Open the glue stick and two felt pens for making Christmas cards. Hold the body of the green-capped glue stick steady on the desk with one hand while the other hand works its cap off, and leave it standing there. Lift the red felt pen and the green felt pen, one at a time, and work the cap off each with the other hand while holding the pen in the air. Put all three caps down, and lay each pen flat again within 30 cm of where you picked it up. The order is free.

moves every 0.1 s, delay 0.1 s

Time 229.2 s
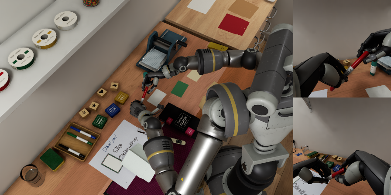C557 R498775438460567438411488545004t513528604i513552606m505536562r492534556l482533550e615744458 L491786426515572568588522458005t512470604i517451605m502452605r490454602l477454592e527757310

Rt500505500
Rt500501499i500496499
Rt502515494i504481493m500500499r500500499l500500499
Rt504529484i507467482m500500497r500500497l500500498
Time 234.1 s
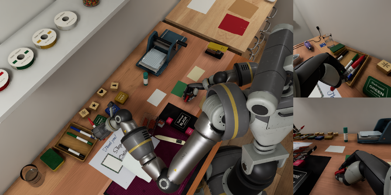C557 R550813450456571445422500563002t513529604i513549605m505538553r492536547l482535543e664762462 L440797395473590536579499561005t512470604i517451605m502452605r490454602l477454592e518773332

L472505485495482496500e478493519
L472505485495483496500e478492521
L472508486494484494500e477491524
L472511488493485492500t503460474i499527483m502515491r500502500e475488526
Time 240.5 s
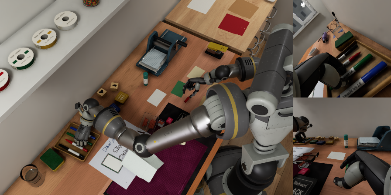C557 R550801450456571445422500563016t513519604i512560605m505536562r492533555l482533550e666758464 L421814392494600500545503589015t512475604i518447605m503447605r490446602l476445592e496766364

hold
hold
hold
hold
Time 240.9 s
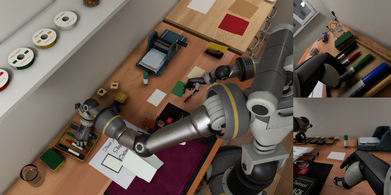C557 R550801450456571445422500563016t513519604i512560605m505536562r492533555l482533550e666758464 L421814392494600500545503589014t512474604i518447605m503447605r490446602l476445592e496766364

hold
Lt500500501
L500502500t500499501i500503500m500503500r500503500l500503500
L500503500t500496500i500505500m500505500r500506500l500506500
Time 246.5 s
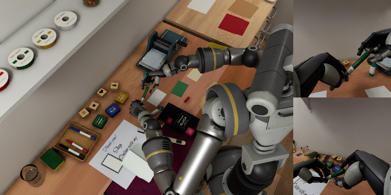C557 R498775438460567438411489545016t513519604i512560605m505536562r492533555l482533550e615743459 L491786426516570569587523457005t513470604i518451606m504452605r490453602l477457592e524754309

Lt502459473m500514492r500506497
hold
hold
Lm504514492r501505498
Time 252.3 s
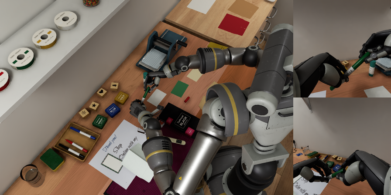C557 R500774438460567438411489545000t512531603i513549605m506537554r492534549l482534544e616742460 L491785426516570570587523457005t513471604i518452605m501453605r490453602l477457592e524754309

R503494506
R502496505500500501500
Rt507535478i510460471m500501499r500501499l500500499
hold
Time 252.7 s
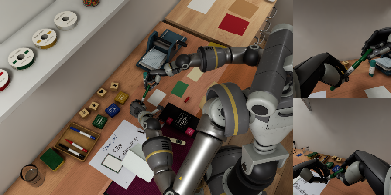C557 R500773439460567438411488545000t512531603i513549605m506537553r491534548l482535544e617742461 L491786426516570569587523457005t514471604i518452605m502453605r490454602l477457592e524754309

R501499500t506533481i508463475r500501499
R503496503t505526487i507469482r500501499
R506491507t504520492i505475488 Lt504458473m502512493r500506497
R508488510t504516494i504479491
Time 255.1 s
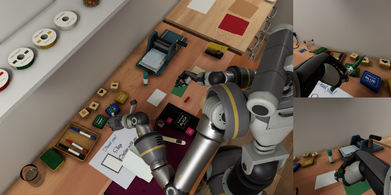C557 R540790457429569483474497596003t513527604i513547605m506538552r492536547l482535543e655775452 L457793408481583552595503531005t512471604i518452605m500453605r489455602l477457592e524770323

R528517508499519499500e515523476 L475506487495482495500
R528519508499518498500 L474505487495482495500t503458473i497528483m504514492
R528523509498518498500 L473505487496482496500
R526528509499518499500 L474505487496482496500
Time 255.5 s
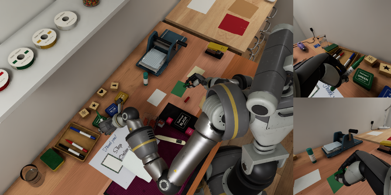C557 R552798461429570501501500600003t513527604i513547605m506538552r492536547l482535543e662783442 L446796402474588540583499555005t512471604i518452605m502453605r489455602l477457592e518772331

R517533505499512499500e508511482 L474506487495482496500e481498520
R507535502500505499500e505507488 L473506488495482496500e479496520
R501527501e502504492 L473505487495481496500e480495522
R500517500e501503495 L474506487495482495500
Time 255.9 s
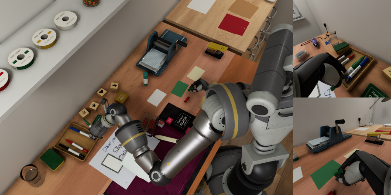C557 R557812463430571509512500599003t513527604i513547605m506538552r492536547l482535543e664787436 L434799396471592526565499576005t512471604i518452605m502453605r489455602l477457592e510771340

R500506500e500501499 L474508489494483494500
R500503500 L475511491493485492500
L478515496492489490500
L483519500491493487500
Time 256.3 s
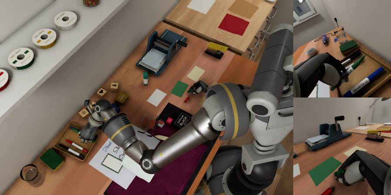C557 R557813463430571509512500599003t514527604i513547605m506538552r492536547l482535543e664787435 L424804392478597511547500588005t512471604i518452605m502453605r489455602l477457592e501767351

L488520502491497487500
Rt499509498 L492520503492499489500
L496517501495500493500
L498513501
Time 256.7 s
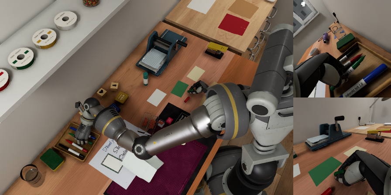C557 R557813463430571509512500599003t513527604i514547605m506538552r492536547l482535543e664787435 L421812392494600500545503589005t512471604i518452605m502453605r489455602l477457592e495764363

L500508500
hold
Lr501504499
hold
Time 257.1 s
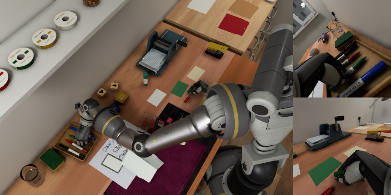C557 R557813463430570509512500599003t513527605i514547605m506538552r492536547l482535543e664787435 L421814392494600499545503589005t512471604i518452605m502453605r489454602l477457592e495764363

R500500500
hold
hold
hold
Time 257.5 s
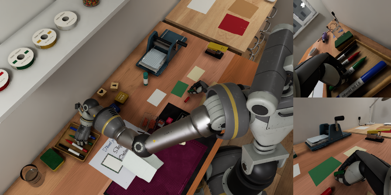C557 R557813463430571509512500599003t513527605i514547605m506538552r492536547l482535543e665787435 L421814392495600499545503589005t512471604i518452605m502453605r490454602l477457592e495764363

hold
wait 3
Ri501492497 Lt503459475i497527484m502513493
Rt500504499i501496499 Lt499478491i499514494m501506497r500503499
Rt500499500i501500500 Lt499500500i499500500m499500500r500501500
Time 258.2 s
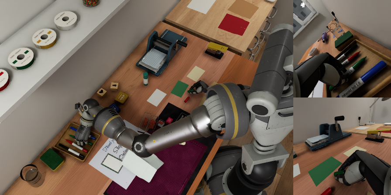C557 R557813463430571509512500599003t513527605i513547605m506538552r492536547l482535543e665787435 L421814392494600499545503589006t512471604i518452605m505453605r490453602l477457592e496765363

Ri500501500 Lt500500499i499499500r500499500l500499500
Rt500499500 Lt500500499i499499500m499499500
R500500500t500499500i499501500 Li500499500r500499500l500498500
Rt500498500i500501500 Lt500501500i500499500m500498500r500498500l500497500
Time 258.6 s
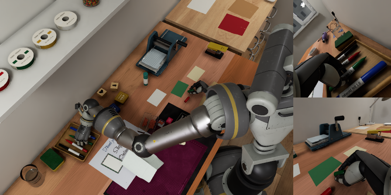C557 R557813463430571509512500599006t513525605i513549605m506538552r492536547l482535543e665787435 L421814392494600500545503589010t512474604i518450606m502451605r490452602l477456592e496765363

Rt500495500i499506500m500500501r500500501l500500501 Lt500504500i500496499m500495499r500494500l500495500
Rt500493500i499510500m500498503r500500503l500499503 Lt500503500i500496499m500495500l500495500
Rt500495500m500499506r500497504 Lt500503501i500497500m501497501r500497500l500493500
Rt500498500m500499504r500498505l501499504 L500501501t500502501i499500500m501500500l500494500
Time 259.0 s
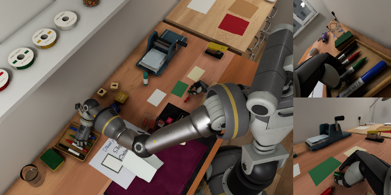C557 R557813463430571509512500599015t512520605i513556606m506537555r492535549l481534545e665787435 L421814392494600500545503589015t512474604i518446605m502446605r490447603l477450592e496765363

Rm500498504r500500503l500500503 Li500501500m501501500
Rm500499503r500500503 Lt501493498i500504499m500503499
Rr500500503l500500501 Lt500501501i500501500m500501500
Rm499500502r500500502l500500501
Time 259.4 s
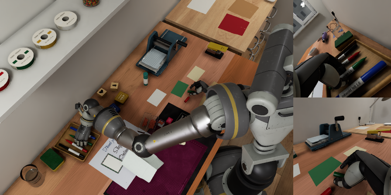C557 R557813463430571509512500599016t512519605i512560606m506535560r492534553l481534548e665787435 L421814392494600500545503589011t513472604i518448605m503448605r490447603l477445592e496765363

Rm499500502 Lt500504501
Rr500500501 Lt500504501m500499500
Rm500501501l501499501
Lt500504501
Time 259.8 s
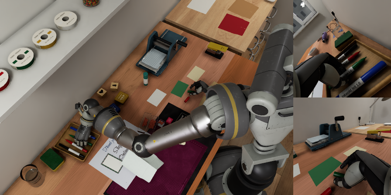C557 R557813463430571509512500599016t512519605i512560606m505535562r492534555l481534549e665787435 L421814392494600500545503589012t512472604i518447605m503447605r490447603l477445592e496765363

R499496500 L500496500t500505501
R499490500 L500487500
R499483500 L502480499502500504500t500501500
R499478500 L505479497505500508500t500498499
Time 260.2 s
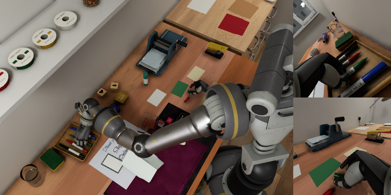C557 R557810463430571509512500599017t512519605i512560606m505536562r492534556l482533550e664787436 L421810392494600500545503589017t512477605i518448605m503447605r490447603l477445592e496764361

R500479500e497496507 L507482496507500511500
R500483500e498496507 L507485496508500512500
R500490500e498497504 L506489496507500510500
R500495500 L504492497505500508500
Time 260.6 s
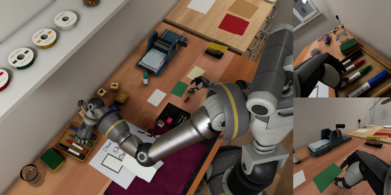C557 R557802463430571509512500599017t512519605i512560606m505536562r492534556l482533550e663786438 L423803391478597510545501589014t513474604i518448605m503447605r490447603l477445592e501767351

L503496498502500505500
hold
L500500500500500500500
hold
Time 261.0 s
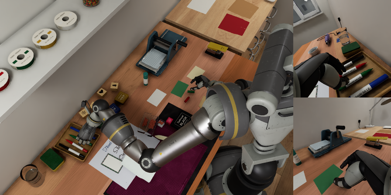C557 R557801463430571509512500599017t512519605i512560606m505536562r492534556l482533550e663785438 L424801390472595513545501589014t513474604i518448605m503447605r490447603l477445592e502768349

hold
Lt500501501i500497501
Lt500510502i501488502m500493502r500505497l500501499
Lt500522502i502475502m500481503r501516485l503512494
Lt500530499i502473499m501471501r502520468l505520481
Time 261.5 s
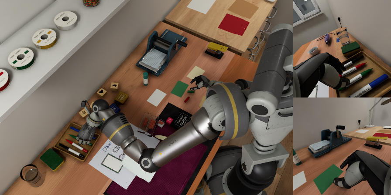C557 R557801463430571509512500599017t512519605i512560606m505536562r492534556l482533550e663785438 L424801390472595513545500589035t512484606i519434608m503439607r490454597l478449590e502768349

Lt500526497i501477496m502472498r502514463l505520467
Lr501503474l501509468
Ll500502482
Lr500500496l500499492
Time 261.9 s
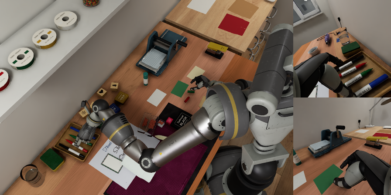C557 R557801463430571509512500599017t512519605i512560606m505536562r492534556l482533550e663785438 L424801390472595513545500589080t512510604i519415606m505411605r492467560l482468554e502768349

Lm500499500r500499496l500499496
hold
hold
Rt500499500i500502500m500500501 Lr500500499
Rt500492501i501510501m499502512
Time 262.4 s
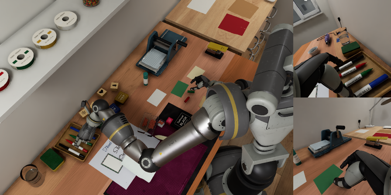C557 R557801463430571509512500599017t512519605i512560606m505536562r492534556l482533550e663785438 L424801390472595513545500589080t512510603i519415605m505410605r492466556l482467550e502768349

Rt500482501i501519501m499513530
Rt500476499i504523499m499538539
Rt500479497i504517497m501545528
Ri506510498m501539512
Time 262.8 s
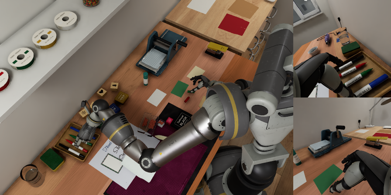C557 R557801463430571509512500599069t512495605i516585605m504568604r492534556l482533550e663785438 L424801390472595513545500589080t512510603i519414605m505410605r492466556l482467550e502768349

Rm501521502
hold
hold
hold
hold
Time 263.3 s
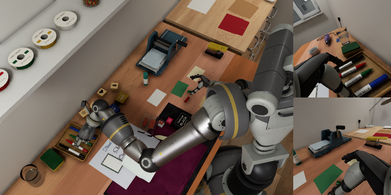C557 R557801463430571509512500599081t512490603i520589604m505589606r492534556l482533550e663785438 L424801390472595513545500589080t512510603i519414605m505410605r492466556l482467550e502768349

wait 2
R496499502500499500500t500505501i500497501m500499499 L506500507502504501500t500495501i501499500m500501500
R492498504500498501500t500510501i500493501m500496499 L514500515504509501500t500492501i501502500m500505500
R489498506500497501500t500512501i500490501m500493500 L520500521506513502500t500489501i500506500m500508500
R487498507499496501500t500512501i500490500m500491500 L523499525507515502500t500489500i500509500m500510500e512507488
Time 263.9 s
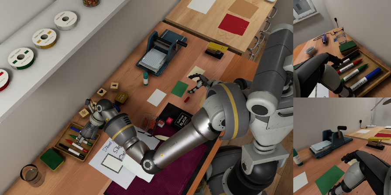C557 R554801465429570507509500600072t512499604i520582606m505585605r492534556l482533550e661785440 L429801396473594521555497584073t513502605i520418606m505415605r492466556l482467550e506771347

R484496508499495502500t500511500i500490499m500489500 L525500527508516502500t500489500i500510500m500510500
R482496509500494502500t500506500i500490500m500489500 L525500528508517502500t500494500i500510500m500510500
R480496509500493502500t500504500i500495500m500489500e489491512 L525500528508517503500t500495500i500509500m500511500
R480495510500493502500t500504500i500495500m500495500e488490513 L525500528508517503500t500496500i500503500m500505500
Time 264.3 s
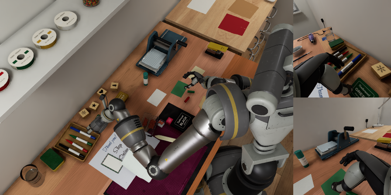C557 R546799468427568500500501600050t512508604i520570605m505571605r492534556l482533550e657782444 L440800409476589538573491567050t513492605i520430606m505428605r492466556l482467550e511774343

R480496511500494502500t501500500i500499500e488490511 L525500528508517502500i500502500m500504500
R480496510500494502500t501505500i500497500m500499500r500500499 L525499528508517502500t501488499i500505499m500505499r500500499
R479495510500493502500t500501500i500499500r500500499 L525500528508517502500t500499500i500501500m500501500r499500500
R480496510499493502500t500502500i500498500 L525500528508517503500m500501500r500500501e507502493
